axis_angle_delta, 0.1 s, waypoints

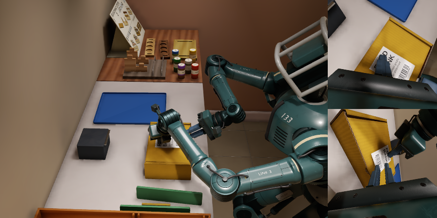R 456 -43 118, 86 0 -51, 51 -1 86, 14. L 567 -42 96, 19 -53 -83, -94 -33 0, 0. Base. Camera 492 1126 1005, 4 -84 -55, -100 -5 -1

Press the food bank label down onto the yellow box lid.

right position: -1.0 -1.0 1.0; rotation: 0.59 -0.80 -0.08 0.2
left position: -0.2 0.0 0.2; rotation: 0.95 0.29 0.04 0.8; gripper: 0.0
base: 0.0 0.0 0.0
